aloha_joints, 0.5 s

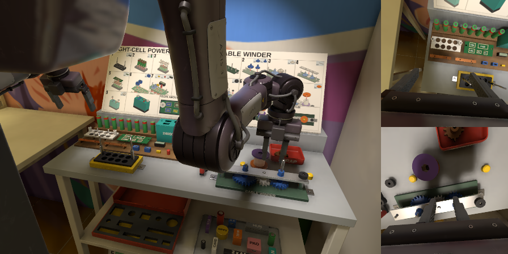R joints -1 5 19 94 51 -97 119, 378 -425 84, 0 -1 -100, -16 -99 1, 36. L joints -20 1 -2 127 0 -87 2, 409 218 184, 34 0 -94, 0 -100 0, 110. Torso joints 882. Base. Camera -238 -291 457, 89 16 -43, 19 -98 1
[-0.353, 0.019, -0.027, 2.222, 0.007, -1.518, 0.027, 1.00, -0.026, 0.092, 0.338, 1.638, 0.887, -1.685, 2.080, 0.33, 0.882, 0.000, 0.000, 0.000]

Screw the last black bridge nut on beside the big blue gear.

[-0.353, 0.019, -0.027, 2.223, 0.007, -1.518, 0.027, 1.00, -0.058, 0.032, 0.207, 1.706, 0.477, -1.661, 1.496, 0.33, 0.882, 0.000, 0.000, 0.000]
